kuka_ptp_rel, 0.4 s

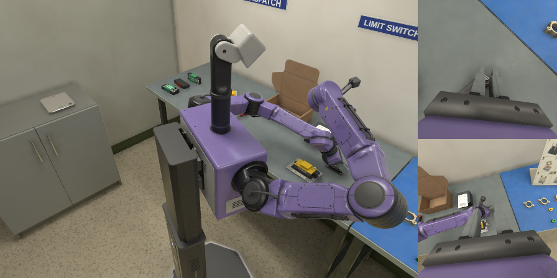R joints 143 54 78 128 64 86 40, 462 -116 388, 75 17 -64, 23 -97 0, 31. L joints 76 15 88 79 34 57 29, 629 -72 33, 56 -37 -74, -55 -83 0, 15. Torso joints 746. Base. Camera -270 -679 942, 30 72 -62, 92 -39 -2

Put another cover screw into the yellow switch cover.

L: PTP_REL {A1 1.24, A2 0.33, A3 0.29, A4 0.88, A5 0.81, A6 1.13, A7 -0.51}
L: GRIP(0.0)
